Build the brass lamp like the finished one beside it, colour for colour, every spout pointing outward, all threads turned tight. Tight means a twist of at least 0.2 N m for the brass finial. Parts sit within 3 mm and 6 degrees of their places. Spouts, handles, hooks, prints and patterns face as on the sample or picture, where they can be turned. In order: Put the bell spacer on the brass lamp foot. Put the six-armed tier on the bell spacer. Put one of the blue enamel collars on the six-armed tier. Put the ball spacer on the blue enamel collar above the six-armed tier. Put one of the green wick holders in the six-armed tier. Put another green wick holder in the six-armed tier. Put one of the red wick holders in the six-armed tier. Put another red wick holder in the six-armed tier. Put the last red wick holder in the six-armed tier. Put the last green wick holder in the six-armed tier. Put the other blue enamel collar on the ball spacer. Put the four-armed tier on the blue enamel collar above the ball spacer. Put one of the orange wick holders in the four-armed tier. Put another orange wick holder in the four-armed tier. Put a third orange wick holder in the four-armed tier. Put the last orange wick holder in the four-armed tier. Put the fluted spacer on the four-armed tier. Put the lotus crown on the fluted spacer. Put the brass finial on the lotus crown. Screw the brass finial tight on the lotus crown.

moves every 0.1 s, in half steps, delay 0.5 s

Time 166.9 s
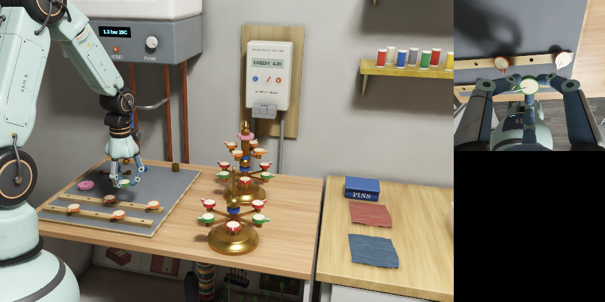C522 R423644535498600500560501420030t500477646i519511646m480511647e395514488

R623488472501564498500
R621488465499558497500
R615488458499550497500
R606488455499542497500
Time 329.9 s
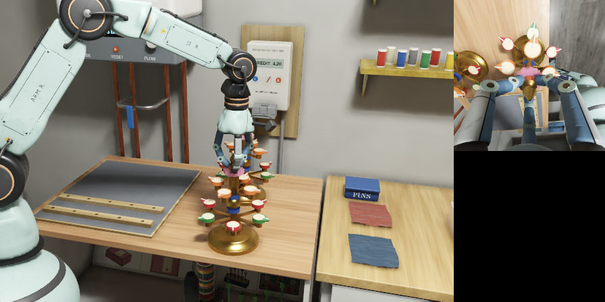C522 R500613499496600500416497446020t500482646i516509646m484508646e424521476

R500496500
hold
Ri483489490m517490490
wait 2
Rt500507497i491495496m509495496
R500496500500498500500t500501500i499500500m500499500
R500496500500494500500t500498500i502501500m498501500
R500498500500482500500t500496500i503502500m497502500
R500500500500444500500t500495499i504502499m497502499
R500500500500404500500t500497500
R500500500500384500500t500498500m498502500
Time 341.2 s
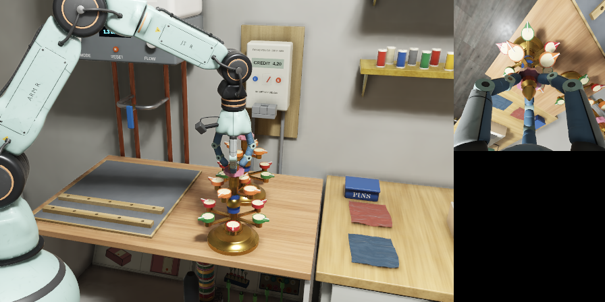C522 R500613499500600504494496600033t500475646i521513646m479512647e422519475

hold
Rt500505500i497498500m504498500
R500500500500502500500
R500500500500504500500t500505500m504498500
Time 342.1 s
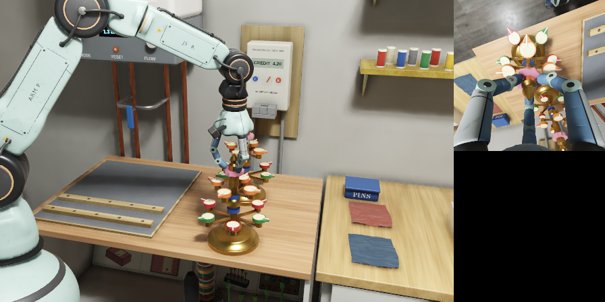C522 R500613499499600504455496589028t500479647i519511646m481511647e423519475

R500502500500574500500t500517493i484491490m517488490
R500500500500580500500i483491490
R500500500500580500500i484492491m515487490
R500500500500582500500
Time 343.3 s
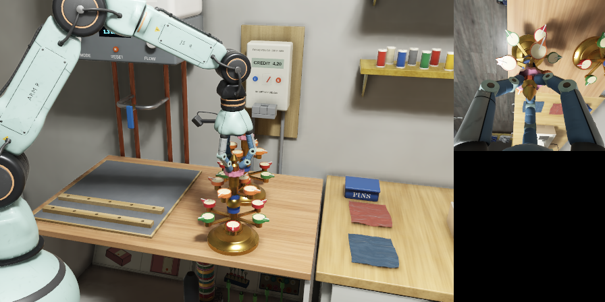C522 R500613499502600502567497574021t500482647i517508646m486511646e421519475

R499498502500540500500i475493486m518479485
R500500500500488500500
R500500500i474495486m517478485
hold
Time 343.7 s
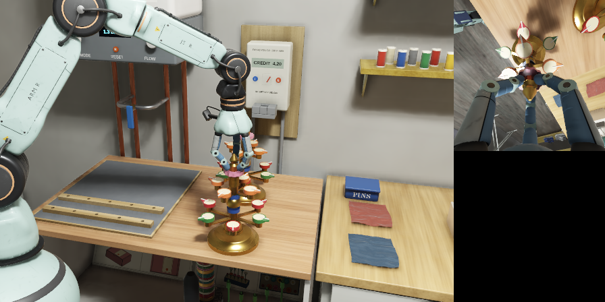C522 R500613499502600500597498523020t500482646i517507646m486511646e422519476

hold
R500500500500500500500
R500500500500506500500
R500500500500522500500
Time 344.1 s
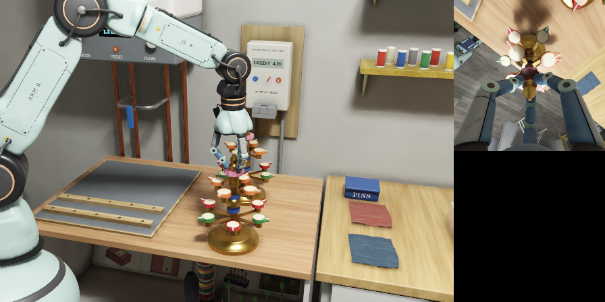C522 R500613499502600499600498500020t500482646i517507646m486511646e422519476

R500500500500534500500
R500500500500538500500
R500500500500534500500
R500500500500520500500
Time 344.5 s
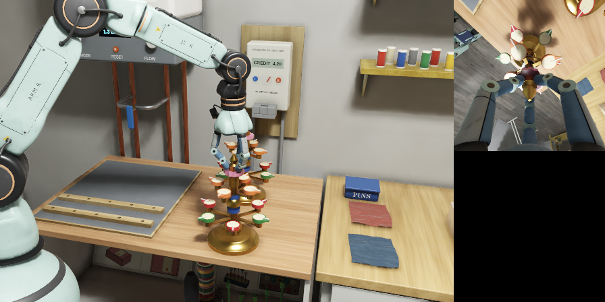C522 R500613499502600499600498505020t500482646i516508646m485509646e422519476

hold
Ri474495486
hold
Rt500512494i483497492m513489492
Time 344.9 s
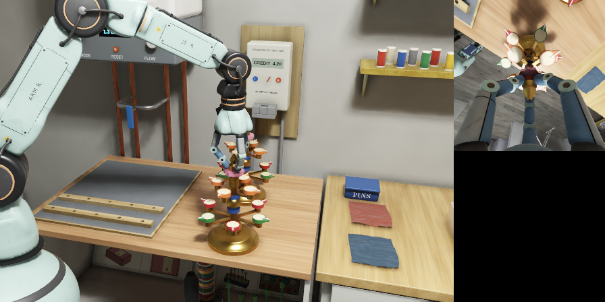C522 R500613499501600499598498483020t500482646i516507646m485509646e422519476

Rt500502499i497499499m502498499
Rt500498500i501501500m498501500
Rt500496500i503502500m496501500
Rt500494500i504504500m494502500
R500500500t500494500i504505500m494502500
Rt500496500i502503500m496501500
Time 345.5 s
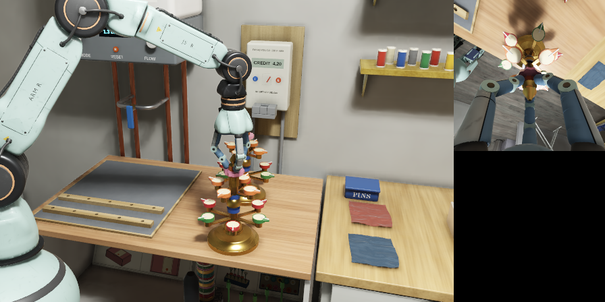C522 R500613499501600499598499478020t500482646i517507646m485510646e422519476

Rt500499500
hold
hold
R500480500t500490500i509506500m491505500
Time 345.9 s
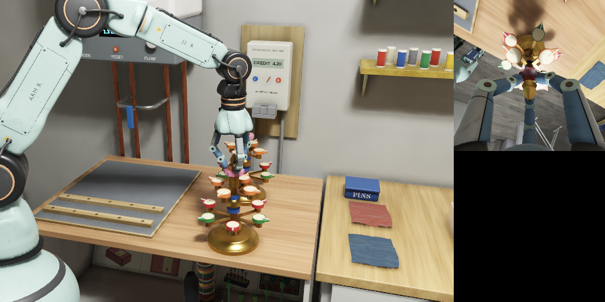C522 R500613499501600499597498477030t500477646i520510646m481512646e422519476

R500458500t500482500i515510500m485509500
R500438500i514509501
R500428500
R500434500
R500450500
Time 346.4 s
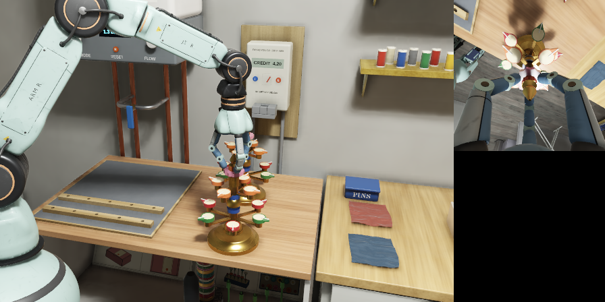C522 R500613499501600499597499477035t500475646i522512646m478513646e422519476

R500474500
hold
hold
R500500500
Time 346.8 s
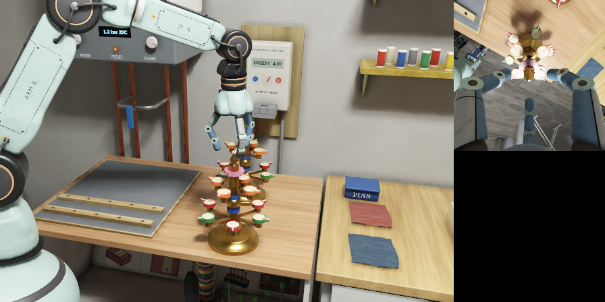C522 R500599499501600499597498477069t500457647i536521647m464521646e419517475

hold
hold
hold
hold
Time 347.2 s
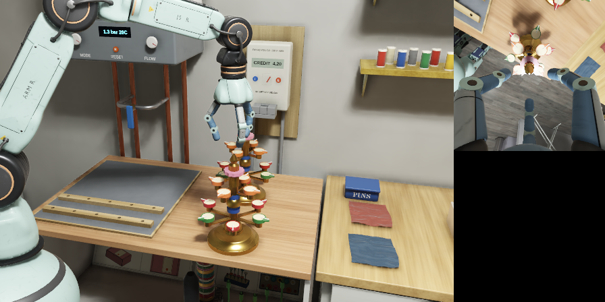C522 R500594499501600499597498477070t500457646i537522647m463521646e418517474

hold
hold
hold
hold
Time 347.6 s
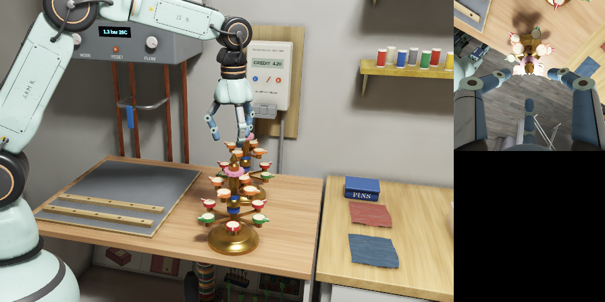C522 R500594499501600499597499477070t500457646i537522647m463521646e418517474

hold
hold
hold
hold
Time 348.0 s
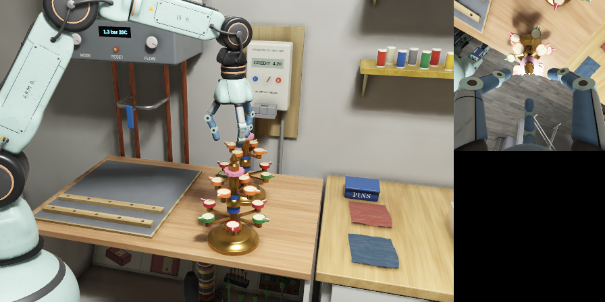C522 R500594499501600499597499477070t500457646i537522647m463521646e418517474

done
